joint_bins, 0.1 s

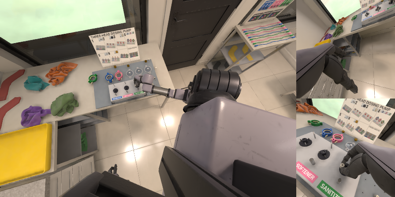R joints -14 18 96 1 -47 62, 416 -400 903, 19 28 -94, 71 -71 -7, 2, tips 15 33 124, 21 56 125, 5 44 65, -12 43 58, -28 40 52. L joints -39 2 143 13 -69 -19, 250 240 1022, 0 0 -100, -94 34 0, 96, tips 15 12 123, 26 -105 124, 5 -106 125, -16 -106 122, -40 -102 103. Torso joints 647. Base. Camera 177 -49 1732, 10 -30 -95, -94 -33 0

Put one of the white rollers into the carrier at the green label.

129 127 125 128 130 127 0 127 126 129 128 130 130 128 128 128 128 128 128 128 128 128 128 128 128 128 128 128 255 128 128 128 128 128 128 128 128 128 128 128 128 128 128 128 128 128 128 128
